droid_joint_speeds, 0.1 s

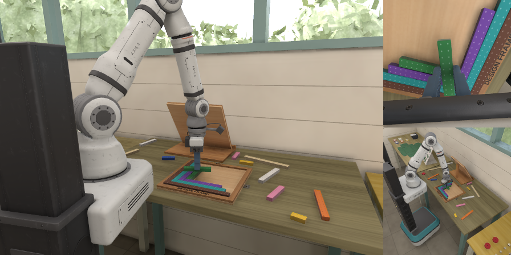R joints 37 30 135 1 14 43, 349 -218 68, 0 1 -100, -99 -15 0, 19. Torso joints 565. Base. Camera -539 -412 440, 94 23 -24, 23 -97 -2

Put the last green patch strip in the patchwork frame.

[0.26, 0.06, -0.06, -0.14, 0.00, 0.57, 1.00, 0.000, 0.000, 0.000, 0.00]
